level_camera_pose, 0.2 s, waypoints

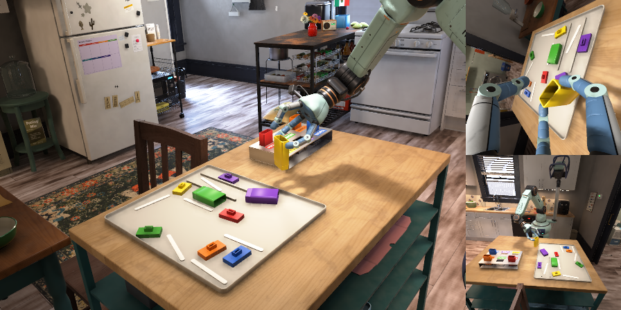R 107 398 1026, -81 50 -30, 46 86 20, 57, tips 0 -34 147, 32 19 147, -32 19 148. Base. Camera 574, -3 40 92, 100 6 0
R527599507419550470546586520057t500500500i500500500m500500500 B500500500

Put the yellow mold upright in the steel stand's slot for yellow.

R529598518412547494547588504041i494497498m507498498
